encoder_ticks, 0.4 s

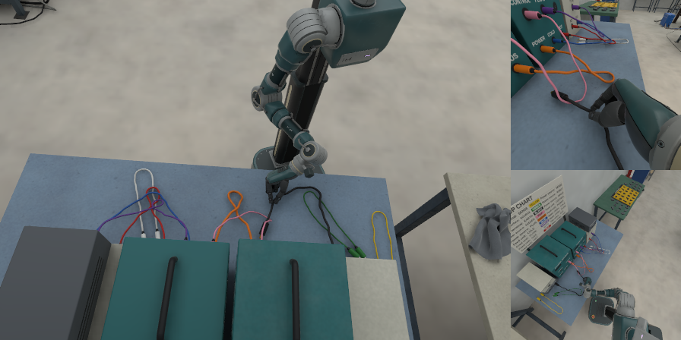R joints -13 12 -6 117 -39 -98 129, 381 -328 34, 51 -25 -83, -44 -90 -1, 0, tips 14 38 125, 16 54 126, 6 45 63, -10 43 56, -22 42 51. Torso joints 785. Base. Camera 788 -620 1108, -44 22 -87, 31 95 8
1901,2185,1984,3381,1608,930,3519,0,14,38,125,16,54,126,6,45,63,-10,43,56,-22,42,51,785,0,0,2048

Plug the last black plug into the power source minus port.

1905,2206,2026,3438,1630,893,3468,0,18,64,115,21,28,115,6,45,63,-10,43,56,-22,42,51,785,0,0,2048
